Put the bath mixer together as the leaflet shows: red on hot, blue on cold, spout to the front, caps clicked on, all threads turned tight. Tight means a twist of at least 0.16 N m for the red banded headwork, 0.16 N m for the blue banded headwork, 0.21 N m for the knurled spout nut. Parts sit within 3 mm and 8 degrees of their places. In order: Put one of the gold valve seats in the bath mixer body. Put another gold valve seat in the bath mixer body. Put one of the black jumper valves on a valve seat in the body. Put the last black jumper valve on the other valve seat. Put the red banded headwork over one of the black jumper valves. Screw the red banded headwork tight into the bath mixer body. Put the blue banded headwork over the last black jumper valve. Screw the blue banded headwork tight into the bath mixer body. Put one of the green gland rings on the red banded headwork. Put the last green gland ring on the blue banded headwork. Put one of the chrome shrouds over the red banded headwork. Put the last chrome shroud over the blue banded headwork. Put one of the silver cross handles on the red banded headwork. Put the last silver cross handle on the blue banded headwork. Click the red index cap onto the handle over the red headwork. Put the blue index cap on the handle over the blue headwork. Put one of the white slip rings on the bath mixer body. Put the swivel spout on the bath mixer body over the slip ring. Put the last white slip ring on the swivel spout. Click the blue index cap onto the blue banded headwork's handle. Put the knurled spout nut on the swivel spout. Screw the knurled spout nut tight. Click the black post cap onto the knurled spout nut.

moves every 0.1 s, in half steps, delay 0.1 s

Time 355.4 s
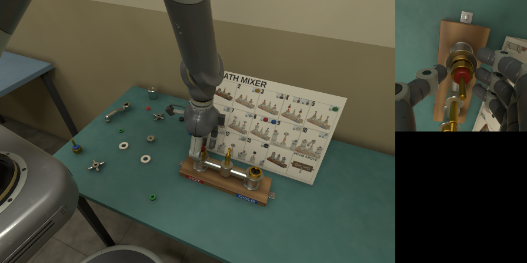C544 R505635368500600501508499600039t500468676i530529678m500530678r470530678e482479324

R500500500500394500500e535516462
R502500501500394500500
R502502501500398500500
R501502503500416500500
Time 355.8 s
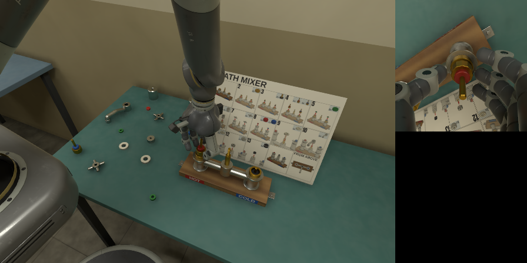C544 R505635368500600501432499573039t500468676i530529678m500530678r470530678e489483317

R499500502500438500500t500504500i500496500m500497500r500496500
R500500500500466500500t500505500i500495500m500490500r500495500
Ri500495500r500495500
Rt500505500i500495500m500496500r500495500
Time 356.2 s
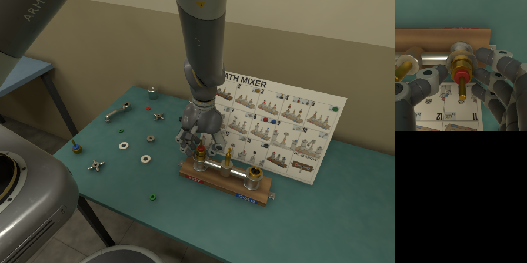C544 R505635369499600501409499542034t500470676i530527678m500527678r470527678e491484314

Rt500505500i500495500m500502500r500495500
hold
Rt500504499i500499499m500495499r500498499
Rt500512496i500495498m500488497r500495498
